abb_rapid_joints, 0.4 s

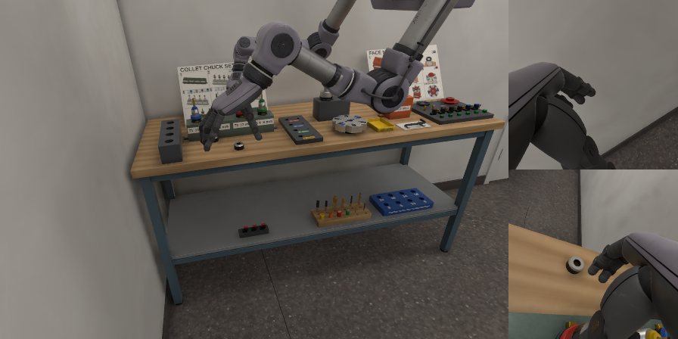R joints 12 29 86 62 -85 -67, 471 -370 962, -1 -1 -100, 40 92 -2, 79, tips 15 -6 123, 24 89 125, 5 88 125, -11 40 66, -27 38 59. L joints 20 -3 102 -3 -85 -1, 568 254 1085, 0 0 -100, -100 0 0, 96, tips 15 12 123, 26 -105 124, 5 -106 125, -16 -106 122, -40 -102 103. Torso joints 635. Base. Camera 611 882 1357, -12 -86 -49, -98 17 -5
T_ROB_R: MoveAbsJ [12.3,29.2,86.2,62.3,-85.0,-67.0], vmax, fine, tool0;
T_ROB_R: g_MoveTo 79.3;
T_ROB_R: Set_thumb [14.9,-5.9,123.3];
T_ROB_R: Set_index [24.3,88.7,125.3];
T_ROB_R: Set_middle [5.0,88.1,125.2];
T_ROB_R: Set_ring [-11.3,39.9,65.8];
T_ROB_R: Set_little [-27.1,37.9,59.2];
T_ROB_L: MoveAbsJ [20.0,-2.9,101.6,-2.7,-84.6,-0.6], vmax, fine, tool0;
T_ROB_L: g_MoveTo 96.0;
T_ROB_L: Set_thumb [15.0,12.0,123.1];
T_ROB_L: Set_index [25.9,-105.4,124.4];
T_ROB_L: Set_middle [5.0,-106.2,125.3];
T_ROB_L: Set_ring [-16.1,-106.3,121.7];
T_ROB_L: Set_little [-39.7,-102.0,103.2];
Set_torso [635.1];
Set_base [0.0,0.0,0.0];

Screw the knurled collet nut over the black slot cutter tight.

T_ROB_R: MoveAbsJ [21.4,26.9,74.6,60.2,-86.2,-72.4], vmax, fine, tool0;
T_ROB_R: g_MoveTo 64.0;
T_ROB_R: Set_thumb [16.5,11.0,124.0];
T_ROB_R: Set_index [23.8,88.6,125.3];
T_ROB_R: Set_middle [5.0,88.3,125.2];
T_ROB_R: Set_ring [-11.4,40.2,65.5];
T_ROB_R: Set_little [-27.3,37.3,58.5];
T_ROB_L: MoveAbsJ [20.6,-2.8,101.1,-2.7,-84.4,-0.6], vmax, fine, tool0;
Set_base [0.1,-0.1,0.0];
